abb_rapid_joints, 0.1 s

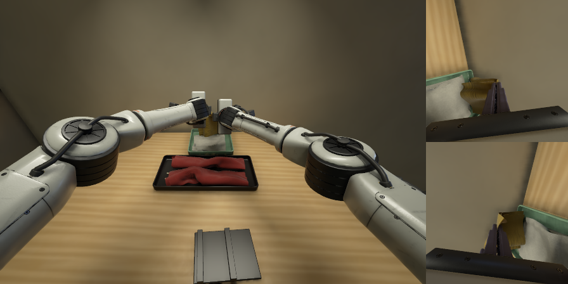R joints 86 -3 -100 29 44 -27 -27, 853 -23 127, 91 15 -39, -40 0 -92, 3. L joints 93 -5 -116 31 -129 37 164, 851 57 155, 92 4 -40, 40 1 92, 2. Torso joints 319. Base. Head 0 34. Camera 158 0 456, 82 0 -57, 0 -100 0
T_ROB_R: MoveAbsJ [86.3,-3.3,-100.4,29.3,43.8,-27.0,-26.7], vmax, fine, tool0;
T_ROB_R: g_MoveTo 3.0;
T_ROB_L: MoveAbsJ [93.5,-5.3,-115.9,31.0,-129.3,36.8,163.9], vmax, fine, tool0;
T_ROB_L: g_MoveTo 1.9;
Set_torso [318.7];
Set_base [0.0,0.0,0.0];
Set_head [0.0,34.5];

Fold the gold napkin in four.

T_ROB_R: MoveAbsJ [85.4,-5.2,-101.0,25.8,39.3,-24.5,-22.7], vmax, fine, tool0;
T_ROB_R: g_MoveTo 5.6;
T_ROB_L: MoveAbsJ [92.6,-6.2,-117.0,28.9,-132.6,34.7,167.1], vmax, fine, tool0;
T_ROB_L: g_MoveTo 0.7;
Set_head [0.1,34.6];
